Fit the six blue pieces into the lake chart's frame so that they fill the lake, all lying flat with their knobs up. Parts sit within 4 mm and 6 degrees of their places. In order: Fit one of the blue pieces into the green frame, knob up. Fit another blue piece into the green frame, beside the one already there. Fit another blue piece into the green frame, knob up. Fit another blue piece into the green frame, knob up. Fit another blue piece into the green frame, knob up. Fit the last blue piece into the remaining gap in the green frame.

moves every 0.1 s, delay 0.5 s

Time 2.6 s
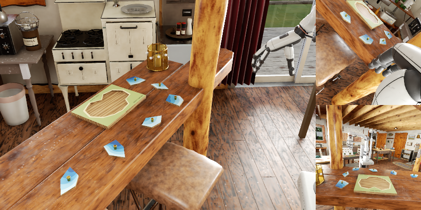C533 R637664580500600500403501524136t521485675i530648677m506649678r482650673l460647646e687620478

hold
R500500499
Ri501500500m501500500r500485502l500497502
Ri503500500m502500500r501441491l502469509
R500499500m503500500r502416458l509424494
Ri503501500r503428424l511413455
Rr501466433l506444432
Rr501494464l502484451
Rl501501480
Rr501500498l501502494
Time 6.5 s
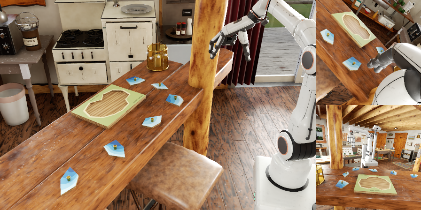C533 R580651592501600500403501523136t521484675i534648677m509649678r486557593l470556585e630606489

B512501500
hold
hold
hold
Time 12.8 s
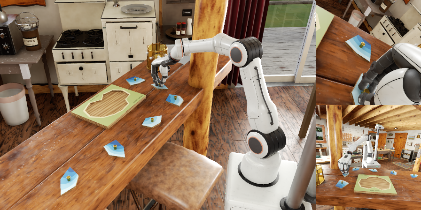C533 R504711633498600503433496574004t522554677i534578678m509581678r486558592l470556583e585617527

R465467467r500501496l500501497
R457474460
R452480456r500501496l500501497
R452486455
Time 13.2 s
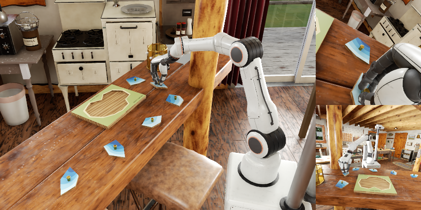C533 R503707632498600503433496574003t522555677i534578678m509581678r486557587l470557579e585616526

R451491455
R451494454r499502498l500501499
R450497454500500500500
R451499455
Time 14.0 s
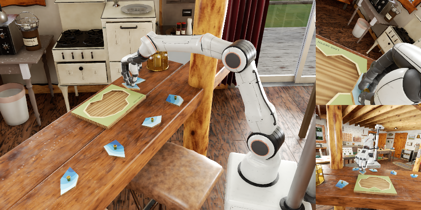C533 R465691599498600504434496575003t522555677i534578678m509581678r486560580l469559573e576615516

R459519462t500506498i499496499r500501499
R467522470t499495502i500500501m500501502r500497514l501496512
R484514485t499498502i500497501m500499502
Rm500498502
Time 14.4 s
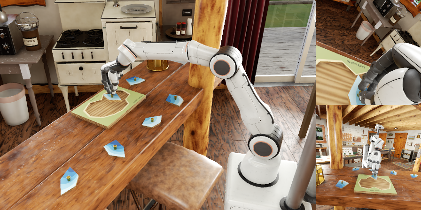C533 R440694578499600504434496575000t522562675i533576677m509576676r486560580l469559573e561622512

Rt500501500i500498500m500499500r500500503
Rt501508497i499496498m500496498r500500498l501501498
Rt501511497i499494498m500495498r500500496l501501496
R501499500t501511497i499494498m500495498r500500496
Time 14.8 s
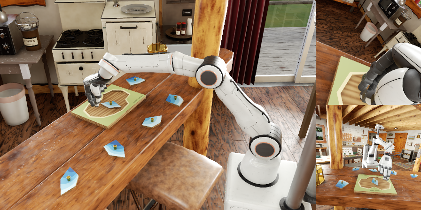C533 R426702565499600504434496575000t521559676i533576678m509576678r486557590l469555582e551630510

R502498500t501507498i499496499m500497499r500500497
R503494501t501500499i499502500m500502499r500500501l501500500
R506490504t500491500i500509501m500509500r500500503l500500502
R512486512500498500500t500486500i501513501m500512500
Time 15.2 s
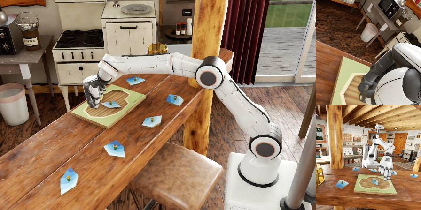C533 R426702566498600504434496575000t521560676i533574678m509574678r486557592l470556583e551629510

R520486520500497500500t500487501i501513501m500511501r500500503l500500503
R527491527500496500500i500506499r500500502
R529499529499495501500t500497500l500499502
R526507527499496501500
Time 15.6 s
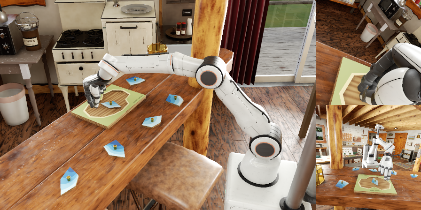C533 R426700566498600504434496575000t521560676i533575678m509575677r486557590l470556581e551629510

R521511522500497500500
R512512512
R506509504
hold
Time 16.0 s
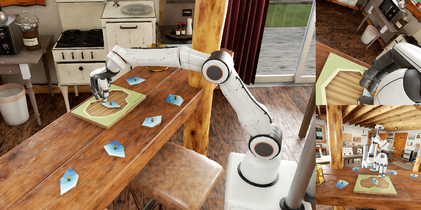C533 R435696575498600504430496571019t521547677i534587678m509587678r486557593l470556584e557625512

hold
hold
hold
R500506500500499500500
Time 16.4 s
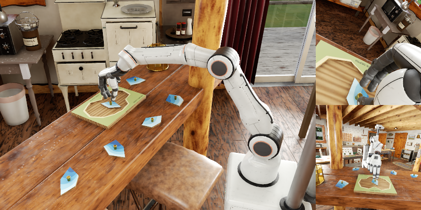C533 R442701583497600503427496568020t521546676i534587678m509588678r486557594l469555585e563622515

R500513500
R500516500
R501513500t500503500i500498500m500497500
R501508500t500505500i500495500m500494500
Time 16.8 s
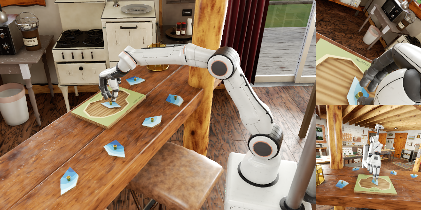C533 R443702583498600503427496568020t521546676i534587678m509588678r486557594l469555585e563622515

R501504500
Rt500504500i500495500m500494500
Rt500504500i500495500m500494500
Rt500505500i500495500m500499499
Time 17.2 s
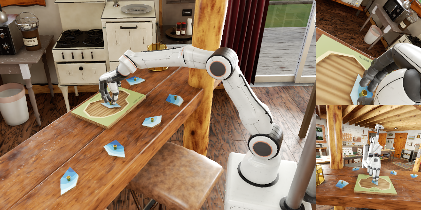C533 R442708583498600503427496568019t521546676i534586678m509587678r486557594l469555585e562623515

R501502499t500505500i500495500
Rt500501500i500499500m500497499
Rt500505498i499498499m499494499r500500499l501500499
Rt501509497i498496498m499491498r500500496l501501496
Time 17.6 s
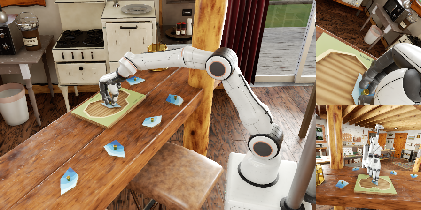C533 R442708583498600503427496568010t521550677i534581678m509581679r486557594l469555585e561623515

Rt502513496i498495498m499491497
R502501499r500500496l501501496
R501495499r500500496l501501496
R499486498m500493496r500500496
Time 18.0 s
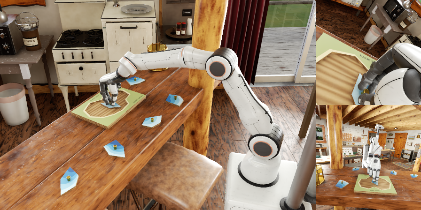C533 R442708583498600503427496568006t521552677i534578678m509581679r486557594l469555585e561623515

R493474492500502500500t501512496r500501496l500501497
R486468484500505500500t500512496m500494497r500501496l500501497
R476476473500509500500
R469488465501512500500t499512496i499495498r500501496l500501497
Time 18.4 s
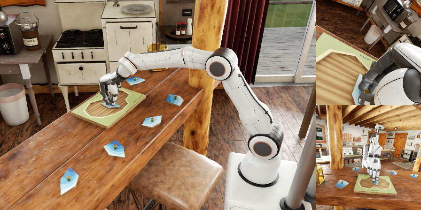C533 R442708583498600503426496568004t521553677i533577678m508579679r486557589l470556580e561623515

R469505465501511499500
R476517472500509500500r499501497l500501497
R487520485500505500500
R495514494500502500500r499502499
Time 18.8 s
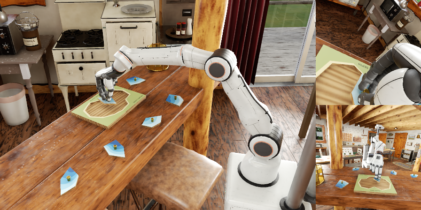C533 R436697577498600503432496573004t523553676i533577678m509579678r486558584l470558576e558625513

R500506499
hold
Rt499512496r500502499
hold
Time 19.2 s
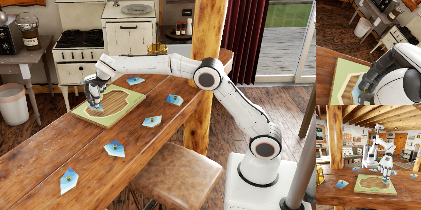C533 R425702566499600504442496581004t522553676i533577678m509579678r486558580l469559573e550630509

hold
hold
hold
R501500501
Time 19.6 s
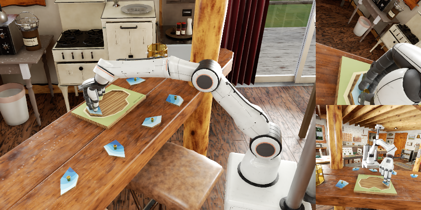C533 R425705565499600504443496582004t522553676i533577678m509579678r485560580l469559572e548632509

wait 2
Rt498511496
hold
R502499500500497500500
R502500500500492499500
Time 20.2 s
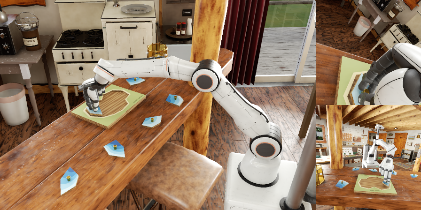C533 R425705565499600504443496582004t522553676i533577678m509579678r486561579l469559572e548632509

R502500500500491499500
R501501500
R501502500500498500500
R501503500
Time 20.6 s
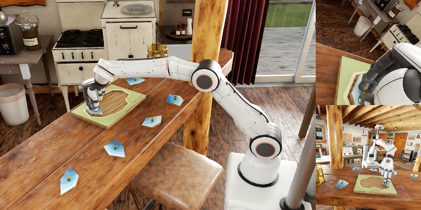C533 R424705565499600504442496581004t521553676i533577678m509579678r486561579l469559572e548632509

R501504499
R501505498
R500504498
R499502498
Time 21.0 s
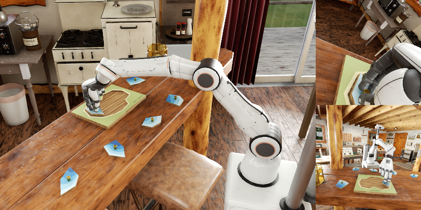C533 R425706565500600504435497576004t521553676i533577678m509579678r486561579l469559572e549631510

R500501498
hold
R501499499
hold
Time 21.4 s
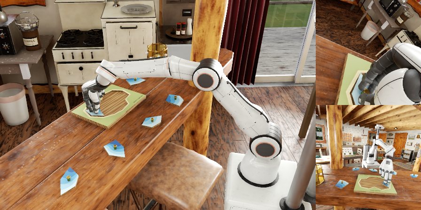C533 R425708565500600504434497575004t521553676i533577678m509579678r486561579l469559572e548632510

hold
hold
hold
R501499499
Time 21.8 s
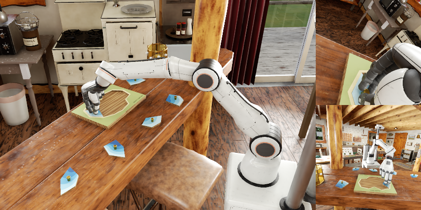C533 R424709564500600504434497575004t521553676i533577678m509579678r486561579l469559572e548632510

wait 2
Rt499507498i500497499m500495498
R501498499t499502499i500499499m500498499
Rt500499500i500501500m500501500
R501496500t500499500i499502500m500501500
R501491500t500498500i500502500m500502500
R502484502t500498500i500502500m500502500
R505473508500501500500t500494500i500507500m500507500r500499502l500499502
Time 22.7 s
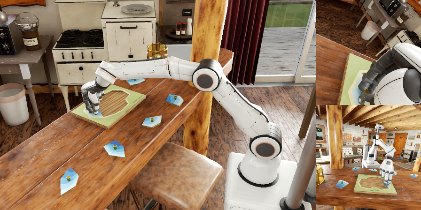C533 R424709564500600504434497575004t521553676i533577678m509579678r486561579l469559572e548632510

R509463516t500495500m500507499
R516459528500501500500t500497500m500505499r500497508l501497508
R522461539499502500500i500502500r500498505l501498505
R525468546499503501500r500496506l501498508
